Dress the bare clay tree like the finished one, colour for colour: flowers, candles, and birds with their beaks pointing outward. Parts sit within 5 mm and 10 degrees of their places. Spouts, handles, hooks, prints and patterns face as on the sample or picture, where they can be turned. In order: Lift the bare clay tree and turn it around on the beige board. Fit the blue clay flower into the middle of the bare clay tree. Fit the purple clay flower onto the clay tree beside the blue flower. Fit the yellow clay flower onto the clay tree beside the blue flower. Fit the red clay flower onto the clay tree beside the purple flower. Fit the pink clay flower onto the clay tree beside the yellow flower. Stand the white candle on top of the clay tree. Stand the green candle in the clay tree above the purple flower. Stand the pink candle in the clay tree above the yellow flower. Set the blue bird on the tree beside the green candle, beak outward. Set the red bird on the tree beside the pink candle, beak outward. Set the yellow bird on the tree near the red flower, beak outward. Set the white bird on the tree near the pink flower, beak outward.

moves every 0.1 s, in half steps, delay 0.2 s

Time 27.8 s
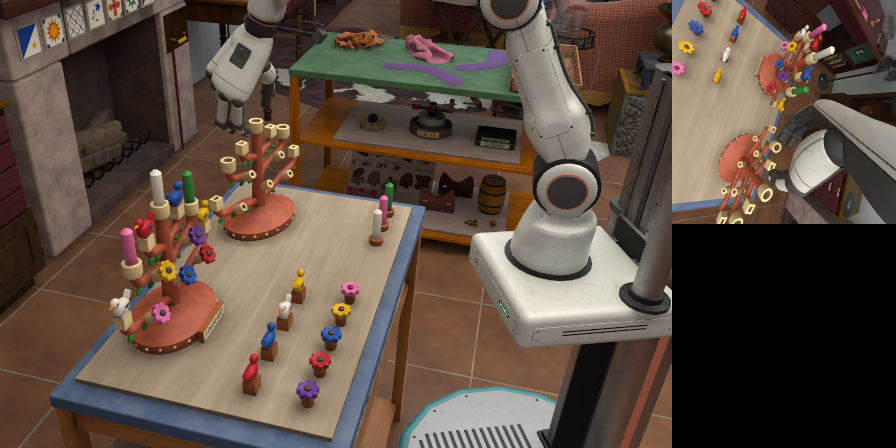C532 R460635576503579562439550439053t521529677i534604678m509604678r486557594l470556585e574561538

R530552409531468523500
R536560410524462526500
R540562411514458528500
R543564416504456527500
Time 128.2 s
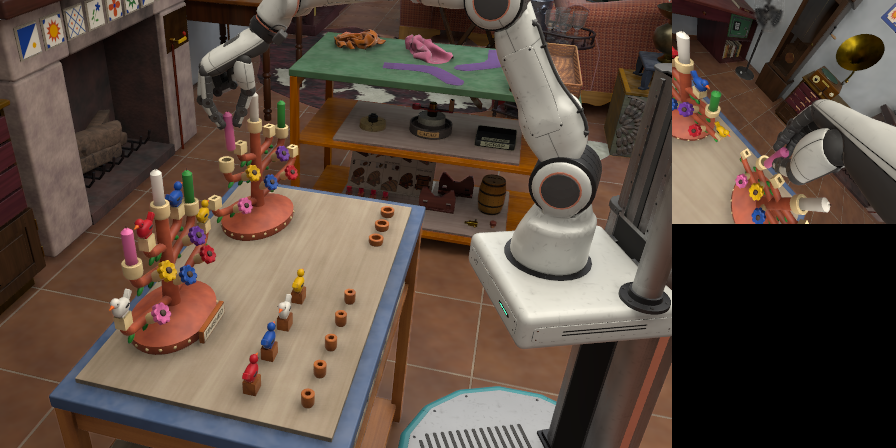C532 R444642586501600500400501499009t521551677i534582678m509581678r486561579l468559572e569565548

hold
hold
hold
hold
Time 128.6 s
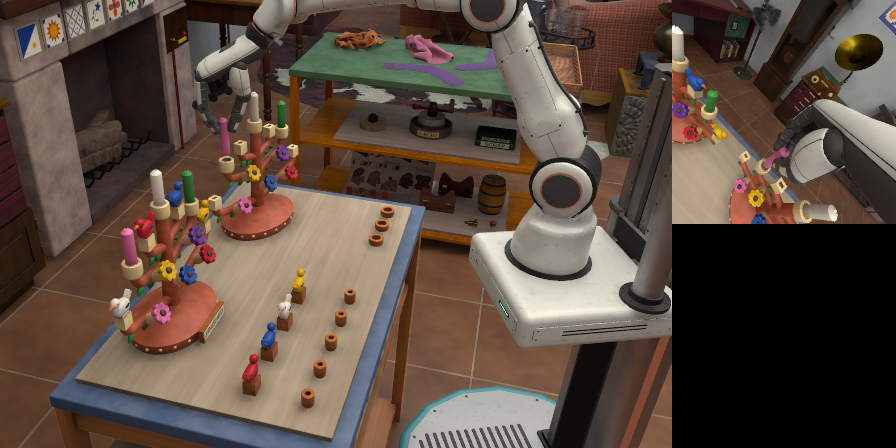C532 R443644586500600500400500500009t521551677i534582678m509581678r486561579l468559572e569565548

hold
R504498501
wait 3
R504500503498498502500
R505504505493498503500
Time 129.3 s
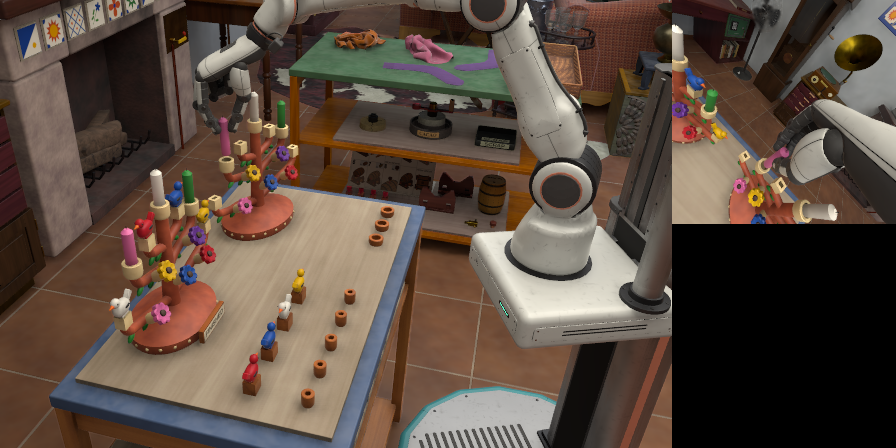C532 R443644586500600500400500500009t521551677i534582678m509581678r486561579l468559572e570565548

R507506507489500504500
R506506503
R504508501
R502508498
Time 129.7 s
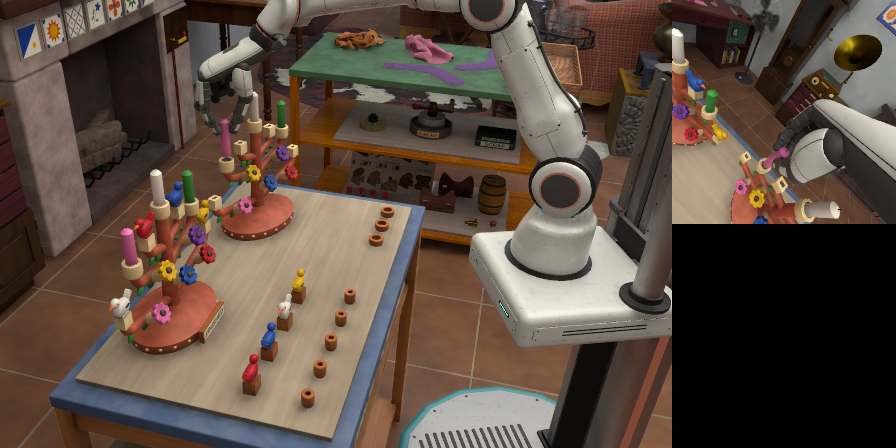C532 R443645587497600495400497499009t521551677i534582678m509581678r486561579l468559572e570565550

R502508498
R502508498
R502510498
R502508498
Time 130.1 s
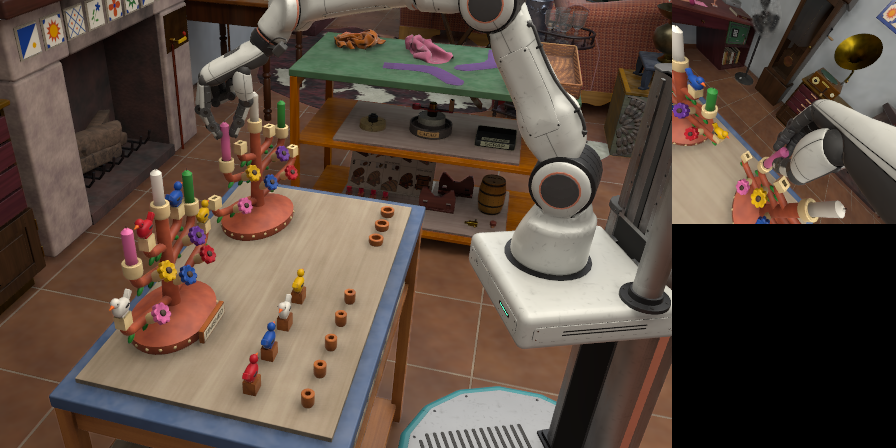C532 R443648587497600495400497499009t521551677i534582678m509581678r486561579l468559572e569565550

R502514498
R502518500t504517495i498489496m500494498
R504520501
R504522499
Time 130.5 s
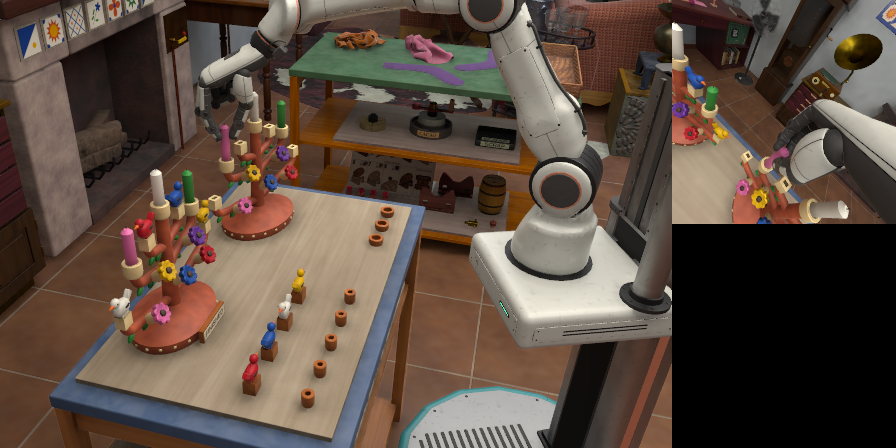C532 R443649587497600495400497499009t521551677i534582678m509581677r486561579l468559572e569565550

R502526498
R502528498
R502532498t502518494i498492497m499492496
R504532499
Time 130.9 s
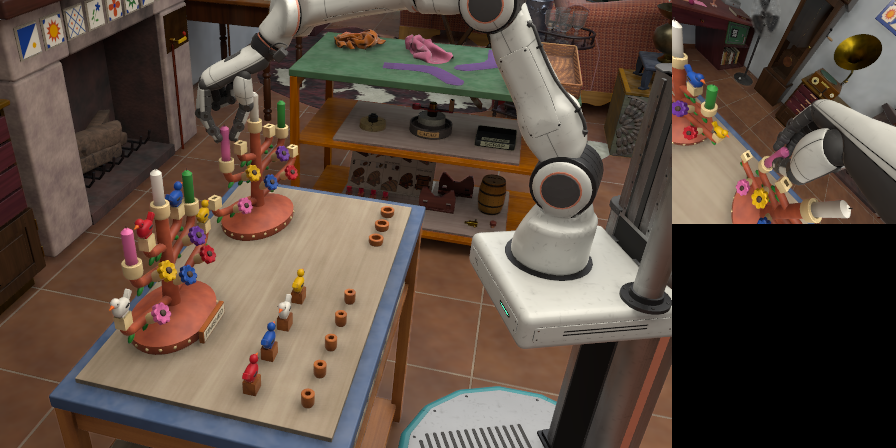C532 R443650587496600495400496499009t521551677i534582678m509581678r486561579l468559572e569565550

R504532499
R502532498
R502530498
hold
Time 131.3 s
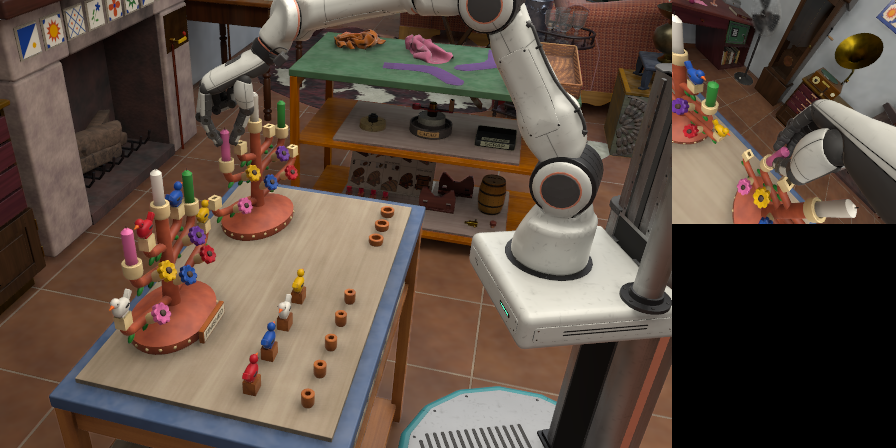C532 R443652587496600495400496499008t521552676i534582678m508581677r486561579l468559572e568566550

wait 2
R502522498t503524491i498487496m500489495
R502524498t503526491m500488495
R502526498i497486496
R502528498
R502530498
hold
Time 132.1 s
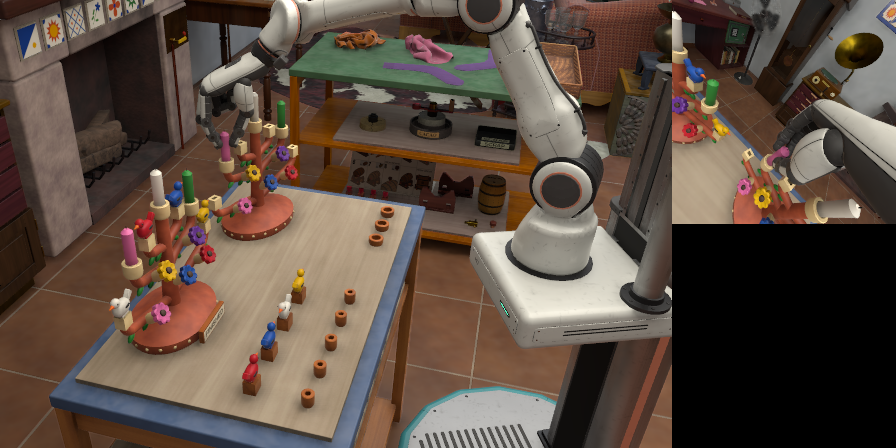C532 R443653587496600495400496499008t522552676i534582678m509580677r486561579l468559572e568566550

hold
R502518498t501514496i498493498m500494498
R502508500t500499500i500499500m500499500
R502506500i500501500m500501500
Rt500499500i500502500m500502500
Rt500499500i500502500m500502500
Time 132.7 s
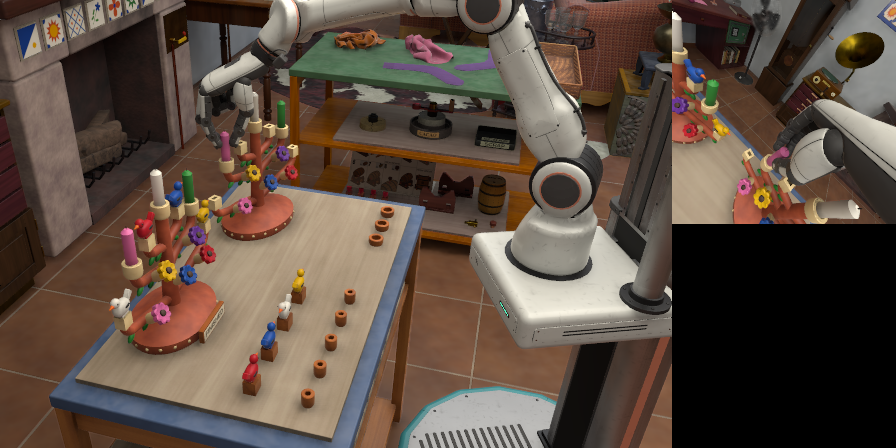C532 R443653587497600495400497499011t522549677i534583678m509581678r486561579l468559572e568566550

Rt500498500i500503500m500503500
Rt500492500i500507500m500509500r500498505l501498504
R502492498t500493500i499507499m500509500
R504470501t500496500i499504500m500505501r500497509l501497508
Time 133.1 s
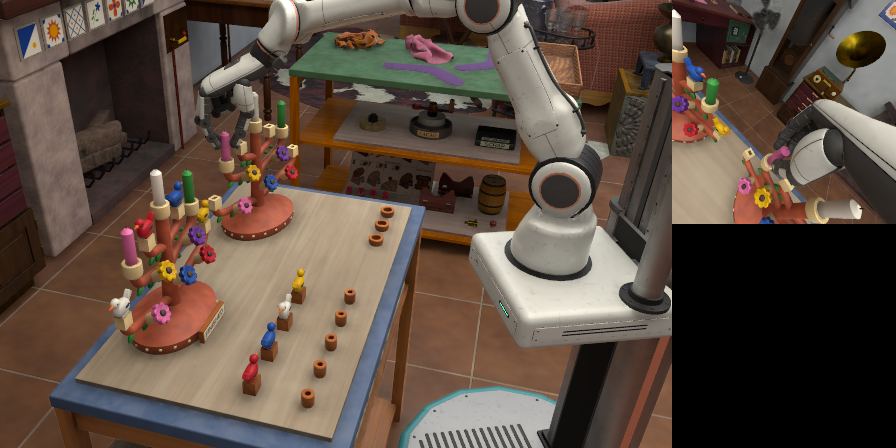C532 R443654587497600495400497499019t521546677i534587678m509586677r486560580l469559573e568566550

R504446499500502500500r500499506l500499505
R508422489i500499500r500500505l501499503
R509416467502502500500t500496500i500503500m500504500r500500503l501500502
R514424433504506499500r500500503l501500502
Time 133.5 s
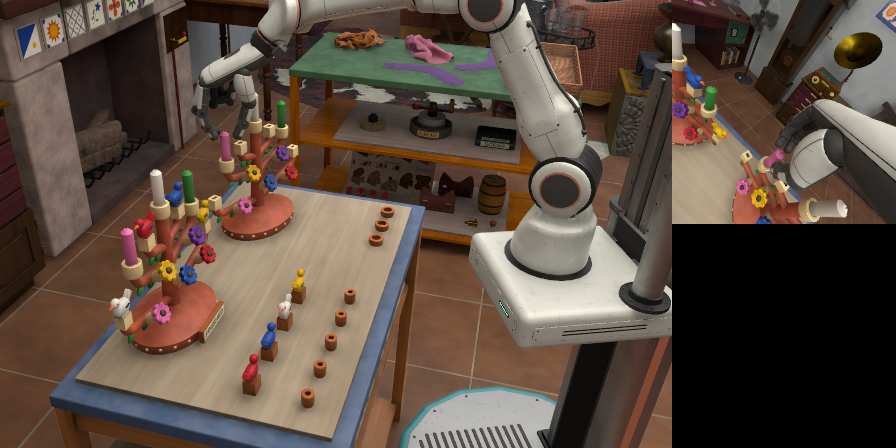C532 R443646587497600495400497500028t521542677i533592678m509591678r486558589l469556580e569565550

R521448402505508497500r500500503l500500502
R526474385504510499500r500499502l500500502
R528500381504510499500r500499502l501500502
R530518385505508497500
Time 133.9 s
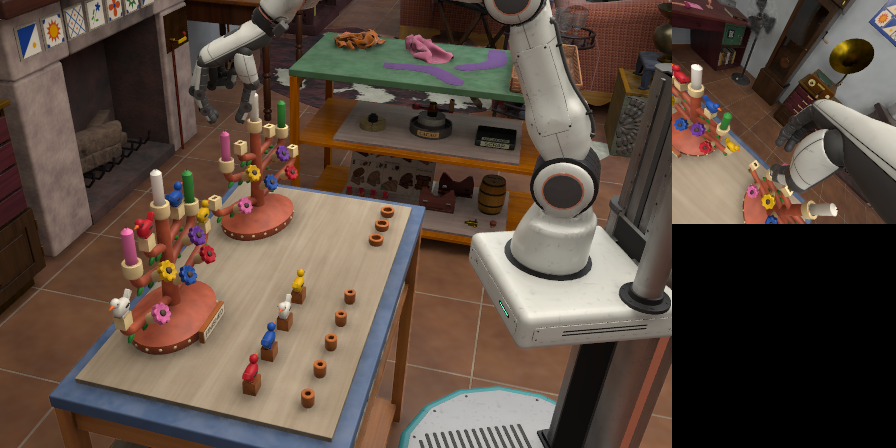C532 R447632569498600498400498506035t521538676i533595678m509595678r486558593l469556583e580558539

R529532389505508497500
R528542393504508499500
R528550393502508498500
R527554399502506498500
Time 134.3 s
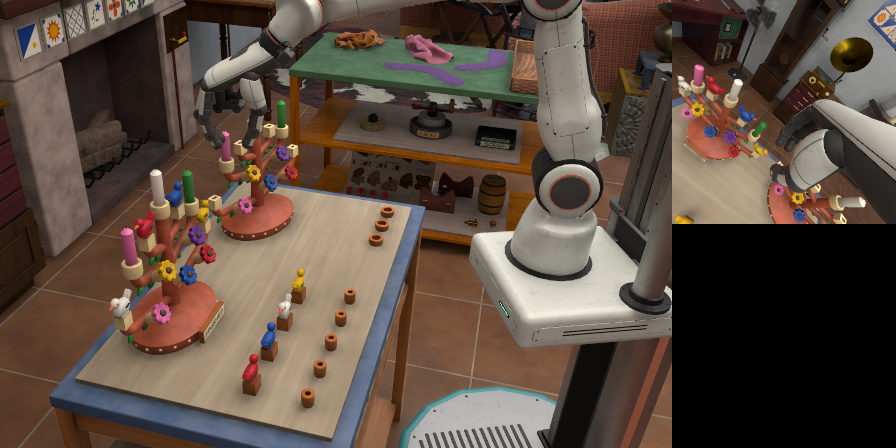C532 R453638548499600502401499512035t521538676i533595678m509595678r486557594l470556584e588555533

R529562403502506498500
R529568405500506498500
R528570409500506498500
R528574411500506498500
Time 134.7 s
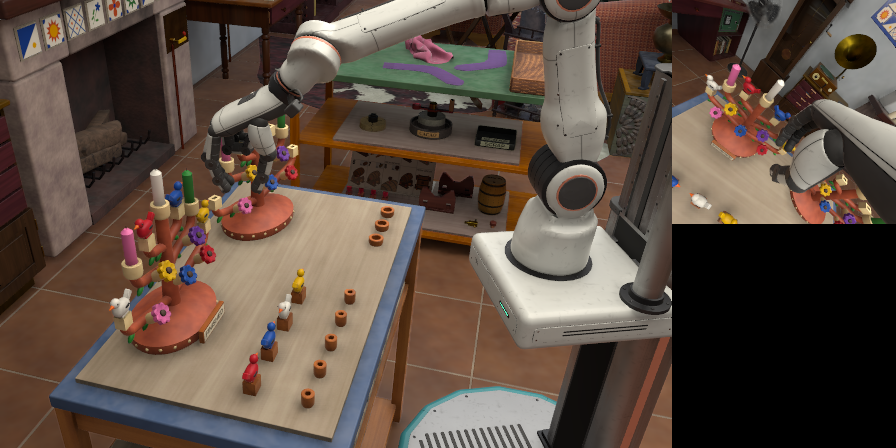C532 R460650526500600505401499517035t521538676i533595678m509595678r486557594l470556584e592554528

R527578413500506498500
R525580417500506498500
R524582421500506498500
R526584423500506498500
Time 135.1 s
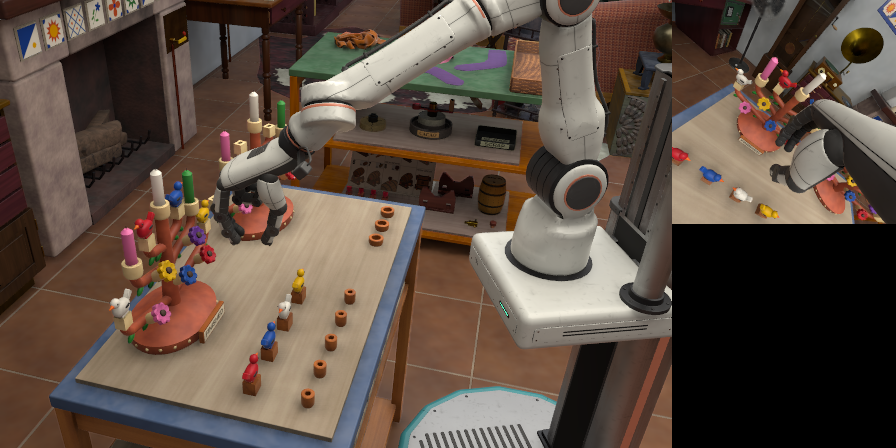C532 R466667507501600507402500522035t521538676i533595678m509595678r486557594l470556584e589555524

R525582429500504500500
R519570442500502500500
R517558456
R511542469
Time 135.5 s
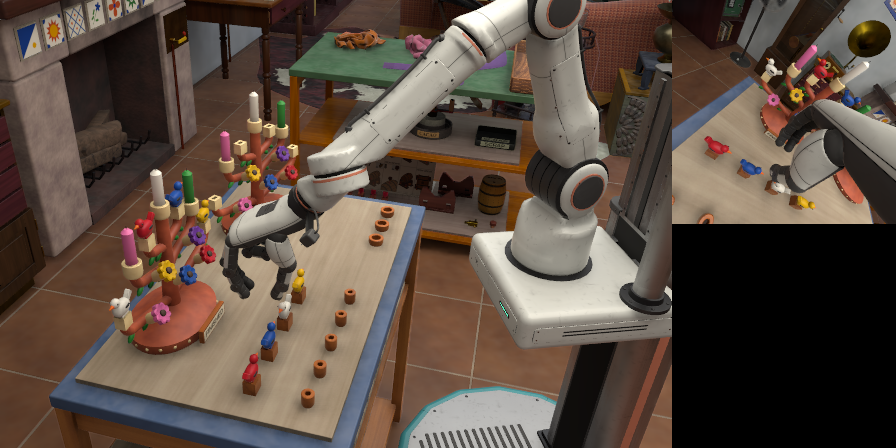C532 R471686490502600509403500525035t521538676i533595678m509595678r486557594l470556584e579559515

R509526481
R505510493
hold
hold
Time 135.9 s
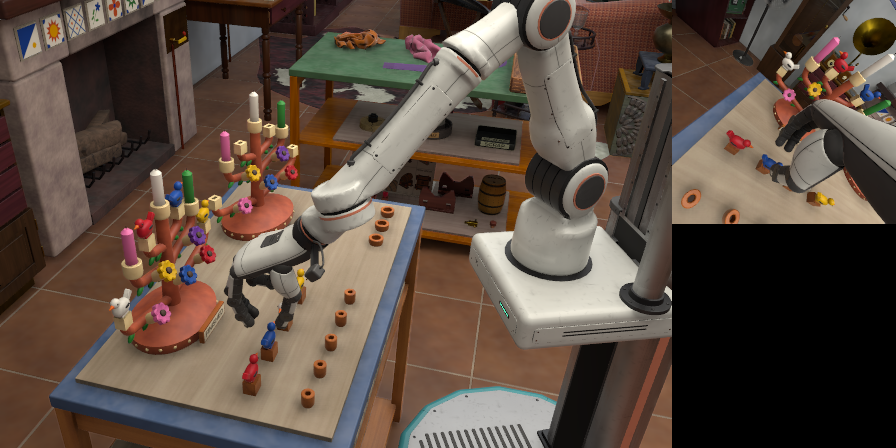C532 R473693485503600509403500525035t521538676i533595678m509595678r486557594l470556584e576561511

hold
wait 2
R499498504
hold
hold
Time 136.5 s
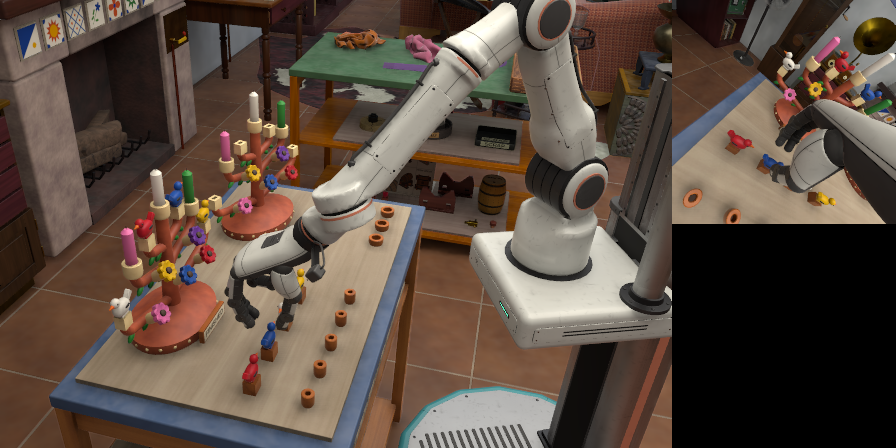C532 R473693485503600508403500525035t521538676i533595678m509595678r486557594l470556584e576561511

hold
R503512505
R505528509500502500500
R506542511
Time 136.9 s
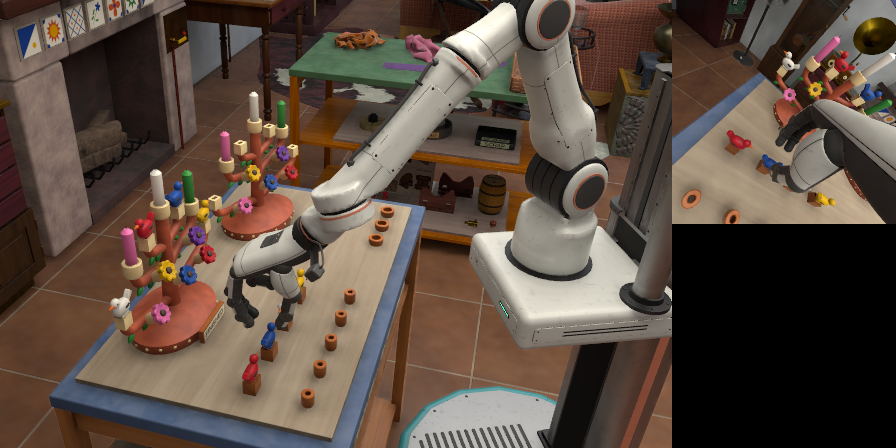C532 R473693485502600508403500525035t521538676i533595678m509595678r486557594l470556584e576561511

R504544511t500502500i500497500m500497500
R503536507t500505500i500494500m500494500
R503526505t500507500m500492500
R502514502t500506500i500494500
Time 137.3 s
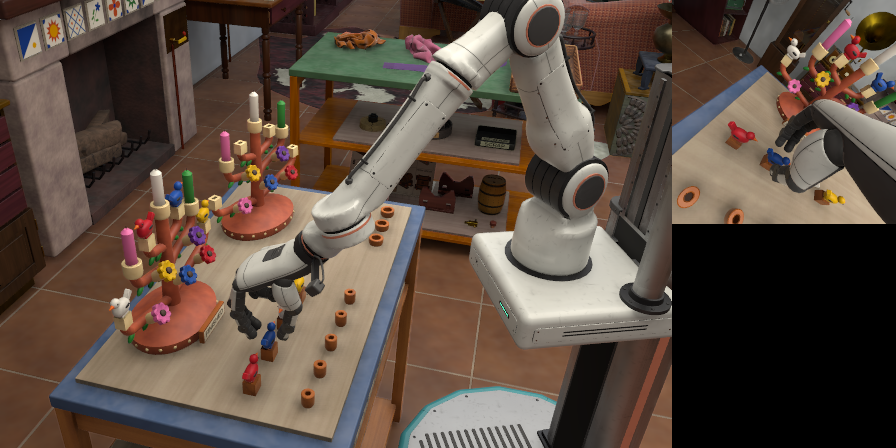C532 R473702487503600508403501526032t521539676i533593678m509593678r486557594l470556584e572563510

R501506504i500494500m500494500
R502500502t500504500
Rt500501500i500499500m500499500
Rt501508498i500496499m500496498r500500498l500500499
